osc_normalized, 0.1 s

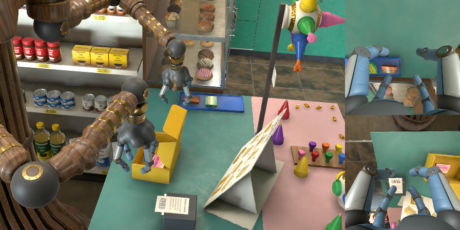R 554 -3 218, 0 0 -100, 50 87 0, 59, tips 0 -40 179, 39 0 179, 0 39 179, -39 0 179. L 457 625 112, -5 23 -97, -47 -87 -18, 106, tips 0 63 179, 63 0 179, 0 -62 179, -63 0 179. Base. Camera 1034 -962 1140, -29 78 -56, 93 37 3

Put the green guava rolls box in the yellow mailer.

[0.000, 0.000, 0.000, 0.000, 0.000, 0.000, 0.39, 0.000, 0.000, 0.000, 0.000, 0.000, 0.000, 0.000, 0.000, 0.000, 0.000, 0.000, 0.000, 0.081, 0.168, -0.013, 0.002, 0.008, 0.001, -0.09, 0.000, 0.000, 0.000, 0.000, 0.000, 0.000, 0.000, 0.000, 0.000, 0.000, 0.000, 0.000, 0.000, 0.000, 0.000]
